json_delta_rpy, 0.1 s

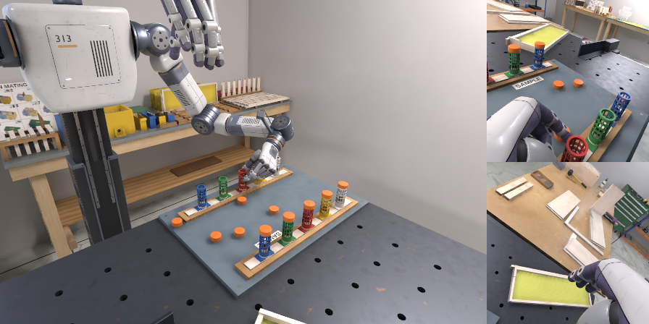R 634 30 1337, 0 0 -100, 100 0 0, 96, tips 15 -12 123, 21 106 124, 4 106 125, -13 107 122, -28 104 102. L 410 329 936, -37 -65 -67, -86 51 -1, 19, tips 16 -23 124, 15 -69 126, 7 -45 63, -10 -42 57, -22 -41 51. Base. Camera 1039 -214 1378, -69 59 -43, 65 76 1

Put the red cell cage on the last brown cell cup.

{"left": {"position": {"x": 0.0, "y": 0.1, "z": 8.6}, "grip": 0.51, "index": {"index_x": -0.1, "index_y": -2.4, "index_z": 0.1}, "ring": {"ring_x": 0.0, "ring_y": 0.3, "ring_z": 4.4}}}
